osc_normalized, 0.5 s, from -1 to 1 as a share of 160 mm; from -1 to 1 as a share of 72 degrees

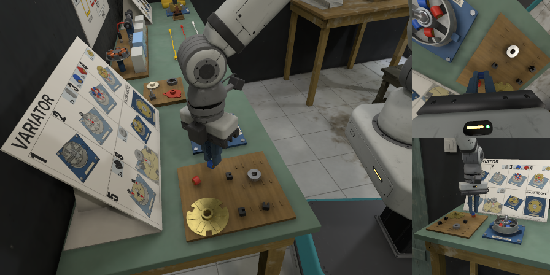R 569 146 54, -1 0 -100, -80 60 0, 13. Camera 531 534 451, 9 -75 -66, -100 -4 -9

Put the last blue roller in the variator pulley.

[-0.008, -0.494, 0.195, 0.006, 0.000, 0.405, 1.00]
